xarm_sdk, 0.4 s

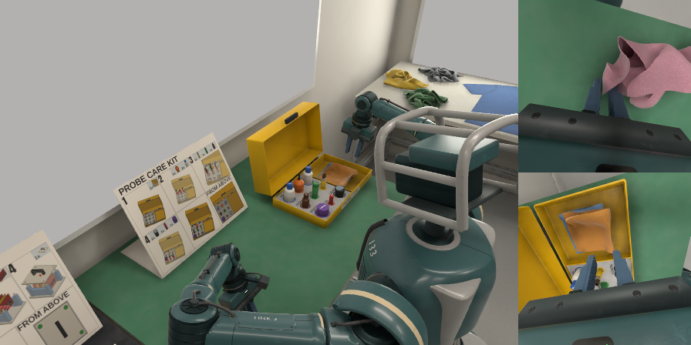R 445 -572 957, 11 0 -99, -99 -3 -11, 28. L 358 162 818, -41 0 -91, 0 100 0, 13. Base. Camera -57 705 1753, 49 -67 -56, -81 -59 0
right.set_servo_cartesian([444.8, -572.1, 956.5, -173.5, -0.3, -88.6])
right.set_gripper_position(217)
left.set_servo_cartesian([358.0, 162.4, 818.2, 179.9, -24.5, 179.9])
left.set_gripper_position(102)
base.move(0.0, 0.0, 0.0)

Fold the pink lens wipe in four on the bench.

right.set_servo_cartesian([444.7, -572.2, 956.5, -173.5, -0.3, -88.6])
left.set_servo_cartesian([357.0, 165.4, 818.2, 179.9, -24.5, 179.9])
left.set_gripper_position(0)
base.move(-0.1, -0.1, 0.0)
